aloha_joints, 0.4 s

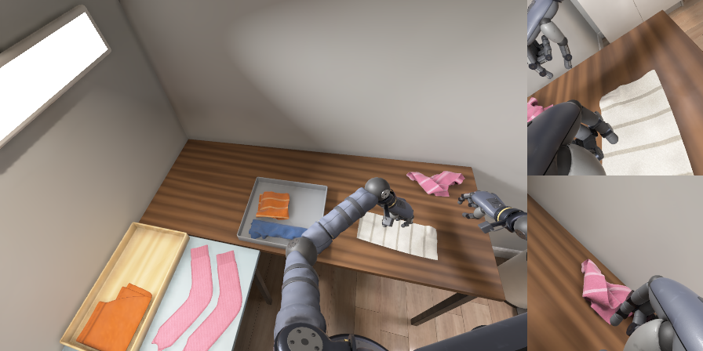R joints 47 54 -57 92 51 -33 24, 647 -266 83, 28 15 -95, 91 27 31, 17, tips 15 24 124, 15 69 125, 6 43 74, -10 40 66, -22 39 59. L joints 54 10 -52 74 67 -76 -35, 557 -39 66, -4 4 -100, -14 99 5, 31, tips 15 -15 125, 15 -78 126, 6 -44 74, -10 -40 66, -21 -39 59. Torso joints 671. Base. Camera 54 213 972, 58 24 -78, 21 -97 -14
[0.939, 0.176, -0.915, 1.285, 1.174, -1.331, -0.614, 0.32, 0.015, -0.015, 0.125, 0.015, -0.078, 0.126, 0.006, -0.044, 0.074, -0.010, -0.040, 0.066, -0.021, -0.039, 0.059, 0.828, 0.948, -1.001, 1.603, 0.882, -0.583, 0.423, 0.18, 0.015, 0.024, 0.124, 0.015, 0.069, 0.125, 0.006, 0.043, 0.074, -0.010, 0.040, 0.066, -0.022, 0.039, 0.059, 0.671, 0.000, 0.000, 0.000]

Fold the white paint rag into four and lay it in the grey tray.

[0.933, 0.122, -0.928, 1.171, 1.255, -1.321, -0.891, 0.33, 0.015, -0.015, 0.125, 0.015, -0.078, 0.126, 0.006, -0.044, 0.074, -0.010, -0.040, 0.066, -0.021, -0.039, 0.060, 0.829, 0.948, -1.001, 1.603, 0.883, -0.583, 0.423, 0.18, 0.015, 0.024, 0.124, 0.016, 0.069, 0.125, 0.006, 0.043, 0.074, -0.010, 0.040, 0.066, -0.021, 0.039, 0.059, 0.671, 0.000, 0.000, 0.000]
